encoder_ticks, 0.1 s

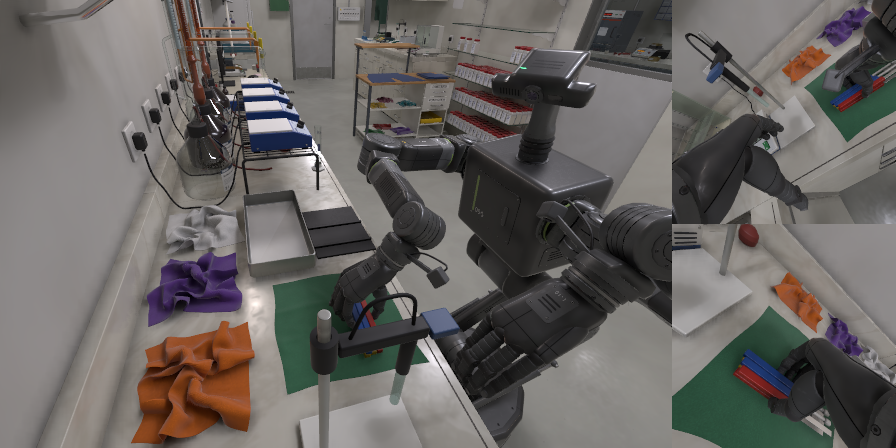R joints 107 -10 -92 76 -116 85 -95, 508 175 27, 0 -1 -100, 100 5 0, 33, tips 15 15 124, 21 63 126, 4 63 125, -12 62 122, -27 92 108. L joints 112 87 -66 122 90 -92 35, 386 378 154, 0 0 -100, -100 0 0, 96, tips 15 12 123, 21 -106 124, 4 -106 125, -13 -107 122, -28 -104 102. Torso joints 207. Base. Camera 675 561 547, -23 -79 -57, -96 26 2
3269,1937,1003,2915,724,3014,964,33,15,15,124,21,63,126,4,63,125,-12,62,122,-27,92,108,3317,3035,1299,3441,3069,1002,2451,96,15,12,123,21,-106,124,4,-106,125,-13,-107,122,-28,-104,102,207,0,0,2048

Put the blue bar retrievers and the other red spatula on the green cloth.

3270,1940,1004,2919,724,3015,965,18,15,30,122,21,54,122,4,60,124,-12,60,121,-27,92,108,3317,3035,1299,3441,3069,1002,2451,96,15,12,123,21,-106,124,4,-106,125,-13,-107,122,-28,-104,102,207,0,0,2048
